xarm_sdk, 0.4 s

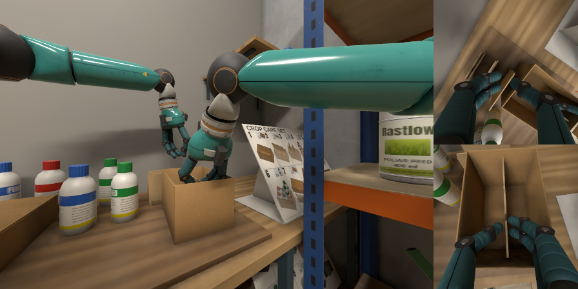R 480 202 103, 37 44 -82, 77 -64 1, 8, tips 0 -13 145, 12 12 147, -12 12 147. L 594 346 169, 24 -9 -97, -10 -99 6, 14, tips 0 16 145, 12 -15 147, -12 -15 147. Base. Head 23 0. Camera 183 35 197, 92 39 0, 39 -92 0
right.set_servo_cartesian([480.3, 202.0, 102.7, 179.6, -34.9, 50.4])
right.set_gripper_position(57)
right.move_thumb(0.0, -13.4, 145.4)
right.move_index(11.5, 12.1, 146.8)
right.move_middle(-11.5, 12.1, 146.8)
left.set_servo_cartesian([593.7, 346.0, 168.8, 176.3, -14.6, -5.1])
left.set_gripper_position(97)
left.move_thumb(0.0, 16.3, 145.2)
left.move_index(11.5, -15.3, 146.9)
left.move_middle(-11.5, -15.1, 146.7)
base.move(0.0, 0.0, 0.0)
head.move(22.7, 0.0)

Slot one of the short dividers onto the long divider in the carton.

right.set_servo_cartesian([480.3, 202.1, 102.6, 179.6, -34.9, 50.4])
right.set_gripper_position(56)
right.move_thumb(0.0, -13.2, 145.2)
right.move_index(11.5, 11.8, 146.4)
right.move_middle(-11.5, 11.8, 146.4)
left.set_servo_cartesian([607.5, 363.7, 164.9, 177.4, -19.0, -21.7])
left.set_gripper_position(99)
left.move_thumb(0.0, 16.8, 145.2)
left.move_index(11.5, -15.4, 146.9)
left.move_middle(-11.5, -15.3, 146.7)
base.move(-0.1, 0.0, 0.0)
